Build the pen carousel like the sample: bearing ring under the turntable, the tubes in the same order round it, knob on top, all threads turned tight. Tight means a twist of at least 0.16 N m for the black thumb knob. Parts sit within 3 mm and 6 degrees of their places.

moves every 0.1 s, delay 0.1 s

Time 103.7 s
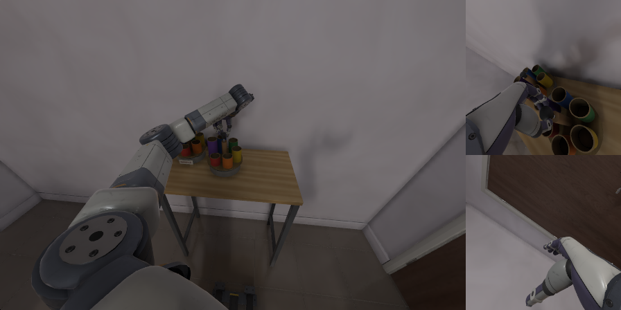C537 R626543279522489597597496477096t515488623i521606624m504606625r487607622l472604602e607614190 L489592418500600500576500435025t515474624i524435625m506434626r490457555l478458551e445564351 E541537

hold
L500501500
L499503500
L499504500
L500505500
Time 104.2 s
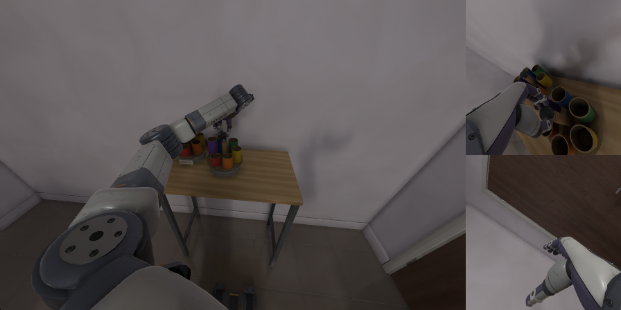C537 R626543279522489597597496477096t515488623i521606624m504606625r487607622l472604602e607614190 L489592418500600500576500435025t515474624i524435625m506434626r490457555l478458551e445565351 E541537

L501505500
L501504500
L500504500
L500505500
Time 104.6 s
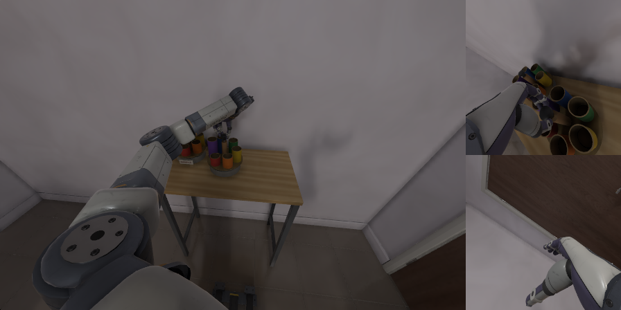C537 R626543279522489597597496477096t515488623i521606624m504606625r487607622l472604602e607614190 L489594418500600500576500435025t515474624i524435625m506434626r490457555l478458551e445566351 E541537

L499504500
L500500500
hold
hold
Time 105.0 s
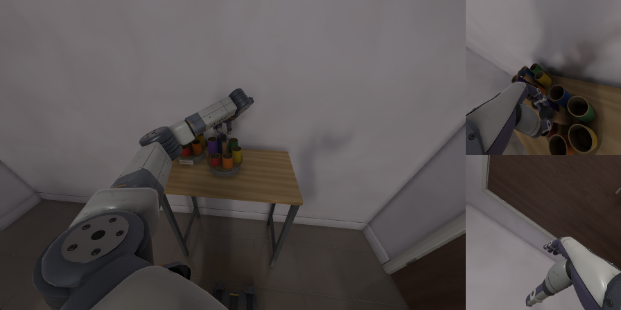C537 R626543279522489597597496477096t515488623i521606624m504606625r487607622l472604602e607614190 L489595418500600500576500435025t515474624i524435625m506434625r490457555l478458551e445566351 E541537

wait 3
Lt501484496i499507499m500509497
L500500500500505500500t501481495i498508498m500510496
L500500500500511500500
L500501500500525500500
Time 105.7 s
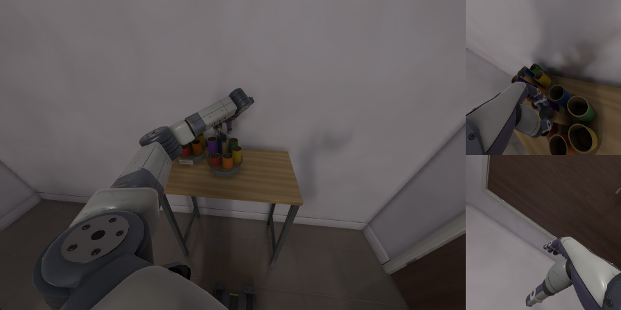C537 R626543279522489597597496477096t515488623i521606624m504606625r487607622l472604602e607614190 L489595418500600500574500433025t515474624i524435625m507434625r490457555l478458551e444566351 E541537

L500501500500540500500
L500500500500548499500
L500501500500550499500
L500501500500550500500
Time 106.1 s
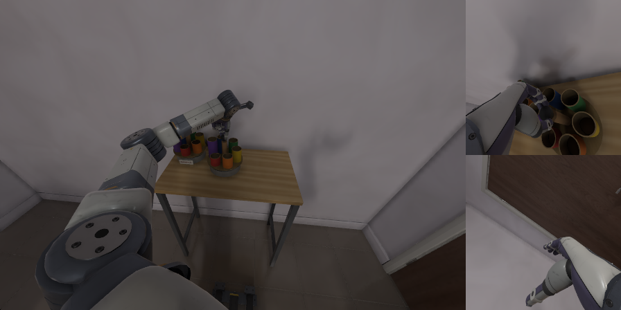C537 R626543279522489597597496477096t515488623i521606624m504606625r487607622l472604602e607614190 L490595418500600500530500405025t515474624i523435625m507434625r490457555l478458551e431566347 E541537

L500500500500551500500e472493487
L500501500500549499500
L499500500500548499500
L499500501500548500500
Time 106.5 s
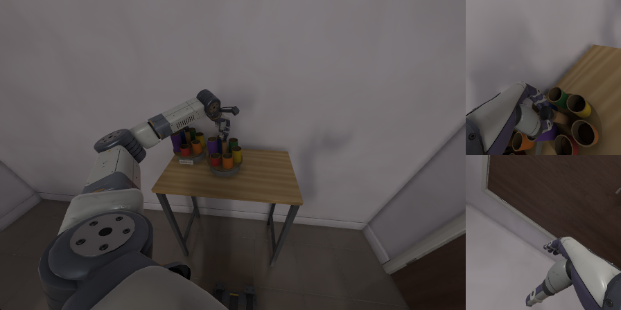C537 R626543279522489597597496477096t515488623i521606624m504606625r487607622l472604602e607614190 L490595418499600500458500409025t515474624i523435625m507434625r490457555l478458551e419564341 E541537

L499500501500548500500
L499500501500549499500
L499500501499549499500
L500500501499547500500
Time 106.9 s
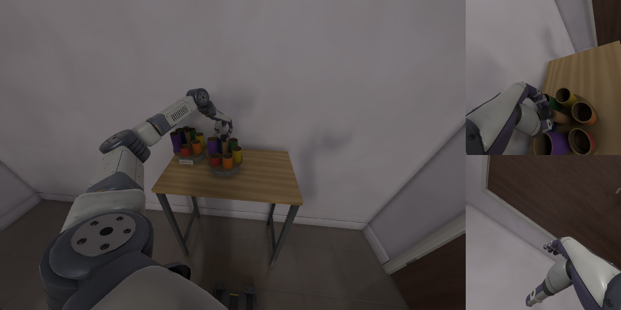C537 R626543279522489597597496477096t515488623i521606624m504606625r487607622l472604602e607614190 L489595418499600501409500459025t516474624i523434625m507434625r490457555l478458551e424565344 E541537

L500500502500542500500t498482495
L500500501500537500500
L500500500500494500500
hold
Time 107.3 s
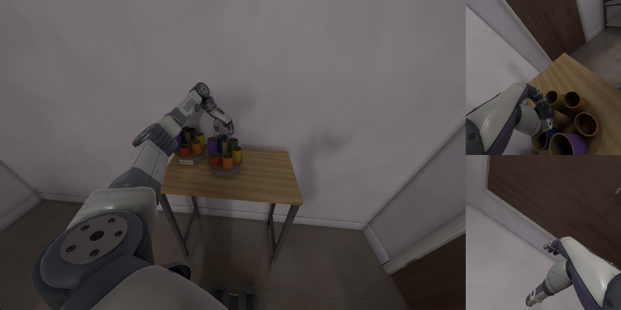C537 R626543279522489597597496477096t515488623i521606624m504606625r487607622l472604602e607614190 L489595418500600501402500521025t517474625i523434625m507434625r490457555l478458551e444562351 E541537

Lt496481494
hold
hold
hold
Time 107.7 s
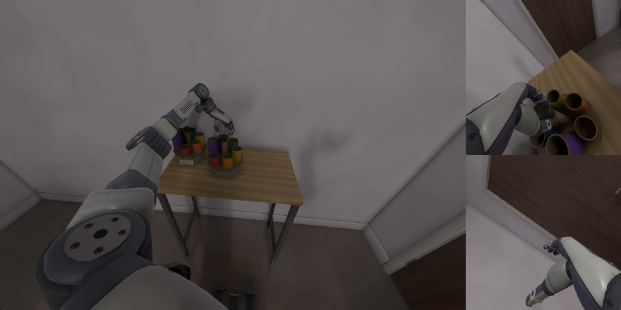C537 R626543279522489597597496477096t515488623i521606624m504606625r487607622l472604602e607614190 L490595418500600501400500503025t515474624i523434625m507434625r490457555l478458551e437565349 E541537

hold
hold
L500500501500500500500
hold
Lt499484496i499507498m499509497
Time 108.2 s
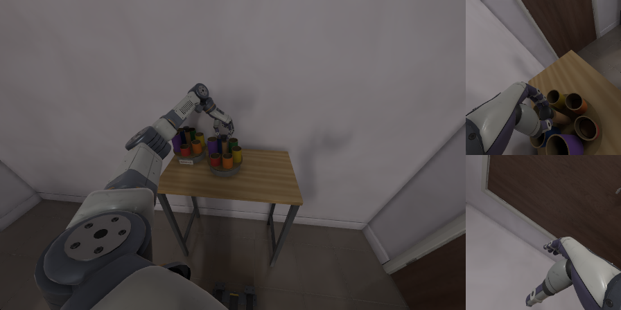C537 R626543279522489597597496477096t515488623i521606624m504606625r487607622l472604602e607614190 L489595418500600501400500503025t515474624i523434625m507434625r490457555l478458551e436565349 E541537

Lt499493499i500503499m500504499
Lt500501500i500499500m500499500
Lt500503500i500497500m500497500
Lt500504500i499495500m500495500
L500501500t499504500
Lt500502500i500498500m500497500r500501501l500501501
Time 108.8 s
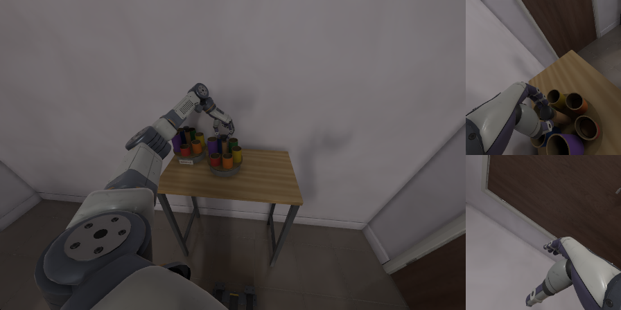C537 R626543279522489597597496477096t515488623i521606624m504606625r487607622l472604602e607614190 L489595418500600501400500503033t515478625i523430625m507430626r490457555l478458551e436565349 E541537

Lr500501502l501503503
Li501499500r500502506l500501504
Lr500501504l500501503
Lr500501506l500501505
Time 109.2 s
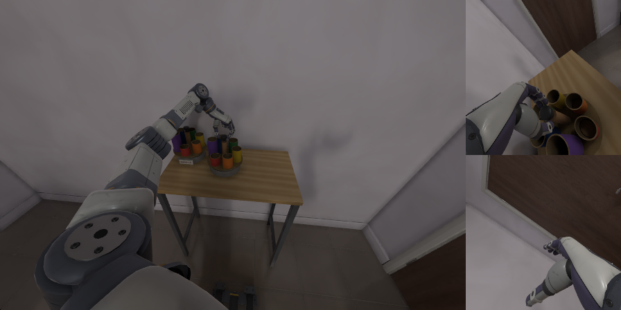C537 R626543279522489597597496477096t515488623i521606624m504606625r487607622l472604602e607614190 L489595418500600501400500503036t515479625i524428625m507428626r490459560l478460554e436565349 E541537

Lr500501505l501501504
Ll501500504
hold
Lr500500501
hold
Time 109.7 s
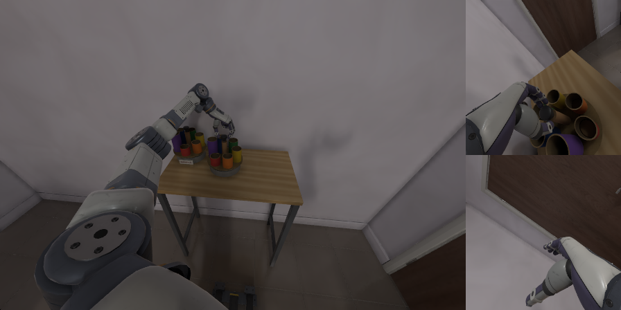C537 R626543279522489597597496477096t515488623i521606624m504606625r487607622l472604602e607614190 L489595418500600501400500503036t515479625i524428625m507428626r490460565l479461559e436565349 E541537

hold
L499500500
L499500500500499500500
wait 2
L501500500499499500500
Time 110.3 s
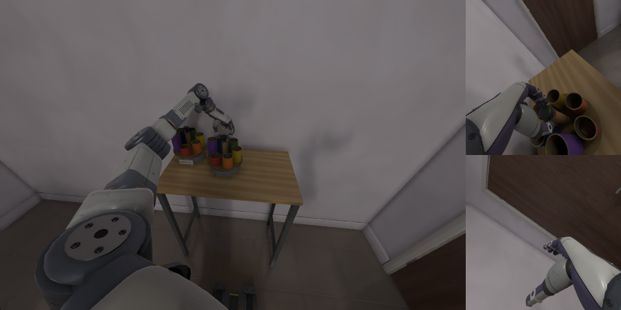C537 R626543279522489597597496477096t515488623i521606624m504606625r487607622l472604602e607614190 L489595418500600501400500502036t515479625i524428625m507428626r490460566l479461559e436565349 E541537

L501501501499494500500
L501501501500476501500
L499500500500457501500
L498499499501450499500
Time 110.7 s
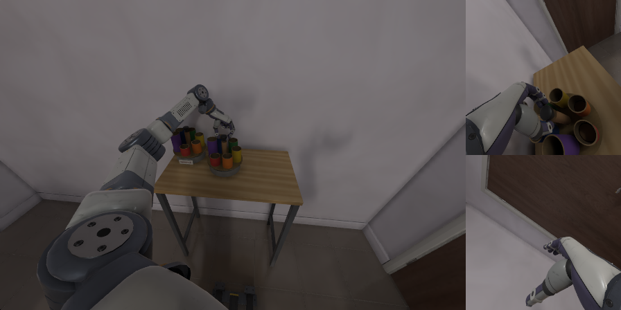C537 R626543279522489597597496477096t515488623i521606624m504606625r487607622l472604602e607614189 L489596418499600500402499478036t515479625i524428625m507428626r490460566l479461559e432566347 E541537

L500499499501451499500
L502500499500453499500
L502501500500451499500
L500501500500450499500
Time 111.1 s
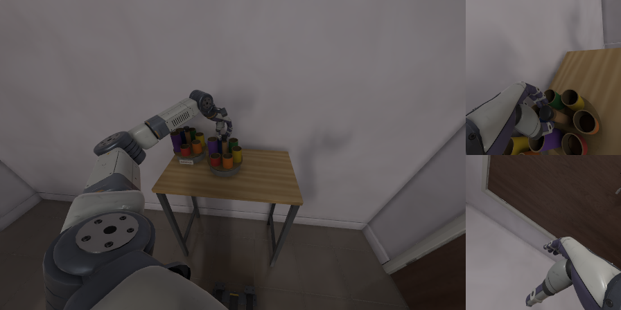C537 R626543279522489597597496477096t515488623i521606624m504606625r487607622l472604602e607614190 L489596418499600500442500419036t515479625i524428625m507428626r490460566l479461559e419566341 E541537

L500499501500448499500
L500499501500445500500
L501500501500444500500
L501500500499445500500
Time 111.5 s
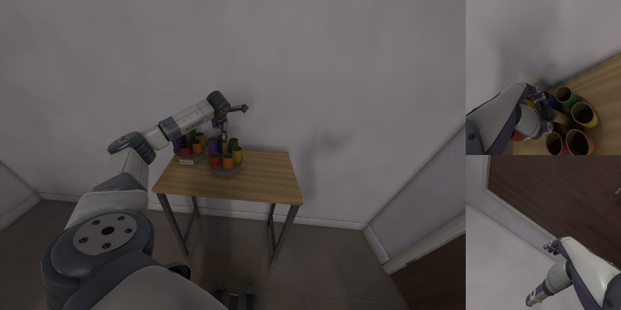C537 R626543279522489597597496477096t515488623i521606624m504606625r487607622l472604602e607614190 L489595418501600501516501401036t515479625i524428625m507428626r490460566l479461559e426567344 E541537

L501501500499443501500e553501516
L500500500499448501500
L501500499499460501500e538484510
L501501498499469500500e523470507
